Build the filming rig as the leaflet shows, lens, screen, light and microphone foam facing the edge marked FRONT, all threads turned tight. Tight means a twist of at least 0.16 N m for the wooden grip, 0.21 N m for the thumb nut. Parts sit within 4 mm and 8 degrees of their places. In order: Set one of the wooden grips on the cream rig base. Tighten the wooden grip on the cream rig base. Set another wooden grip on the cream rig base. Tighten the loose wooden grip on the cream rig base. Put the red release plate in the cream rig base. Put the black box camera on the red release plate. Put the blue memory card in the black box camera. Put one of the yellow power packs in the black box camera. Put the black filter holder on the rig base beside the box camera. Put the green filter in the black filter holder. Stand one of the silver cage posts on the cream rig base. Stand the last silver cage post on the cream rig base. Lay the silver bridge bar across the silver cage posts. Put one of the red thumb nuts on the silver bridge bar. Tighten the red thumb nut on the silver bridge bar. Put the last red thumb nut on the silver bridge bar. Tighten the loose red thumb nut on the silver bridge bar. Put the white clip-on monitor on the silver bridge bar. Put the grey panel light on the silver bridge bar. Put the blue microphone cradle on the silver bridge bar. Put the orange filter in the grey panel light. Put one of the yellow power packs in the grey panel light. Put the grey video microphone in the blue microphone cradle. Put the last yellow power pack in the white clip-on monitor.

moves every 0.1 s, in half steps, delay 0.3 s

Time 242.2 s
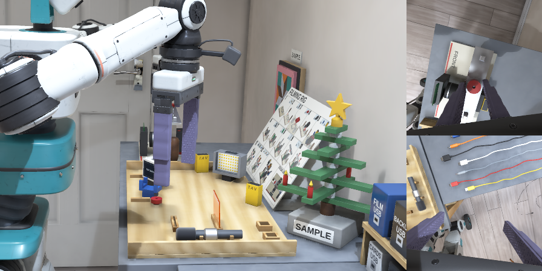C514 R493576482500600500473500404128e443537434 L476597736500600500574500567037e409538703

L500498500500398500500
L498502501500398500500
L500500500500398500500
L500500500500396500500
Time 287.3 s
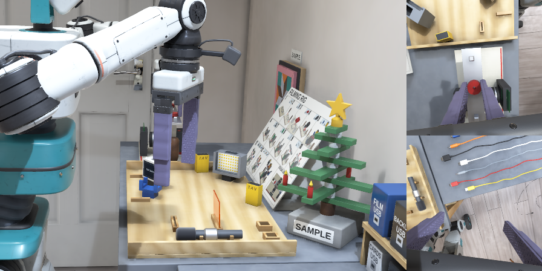C514 R493576482500600500473500404128e443537434 L481597700500600500400500500027e406536703

L500500500500606500500
L500500500500606500500
L500500500500606500500
L500500500500606500500
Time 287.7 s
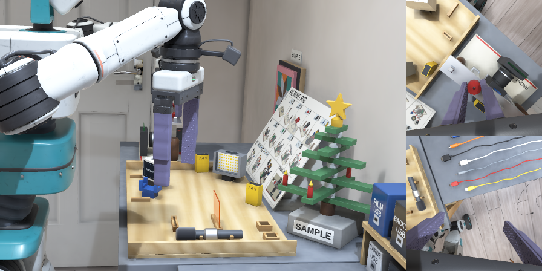C514 R493576482500600500473500404128e443537434 L481597700500600500423500564027e406535703

L500500500500606500500
L500500500500606500500e497496500
L500500500500606500500
L502500499500606500500
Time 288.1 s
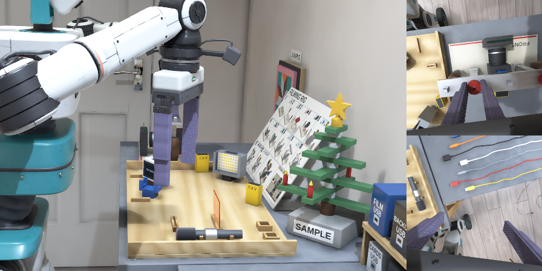C514 R493576482500600500473500404128e443537434 L481597700500600500503500600027e406536703

L502500499500606500500
L500500500500606500500
L500500500500604500500
L500500500500588500500e497496500
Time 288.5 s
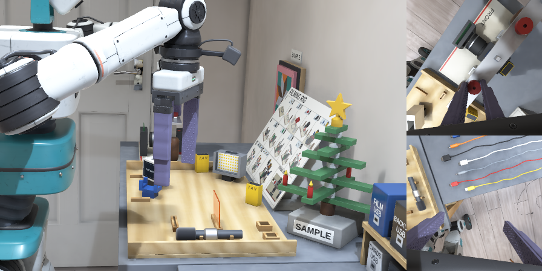C514 R493576482500600500473500404128e443537434 L481597700500600500574500567027e406536703

L500500500500572500500
L502500499500564500500
L502500499500562500500
L502500499500562500500
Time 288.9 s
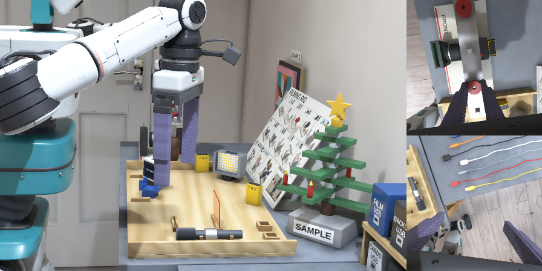C514 R493576482500600500473500404128e443537434 L481597700500600500600500502027e406536703

L500500500500562500500
L500500500500562500500
L500500500500562500500
L500500500500554500500
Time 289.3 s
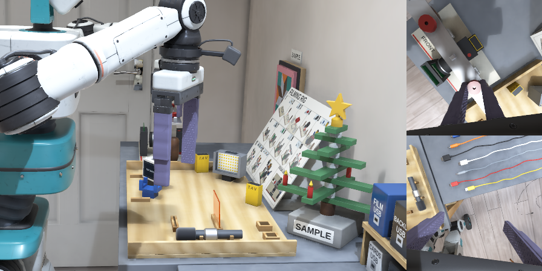C514 R493576482500600500473500404128e443537434 L481597700500600500590500457027e406537703

L500500497500542500500
L500500497500524500500
L500500500500510500500
hold
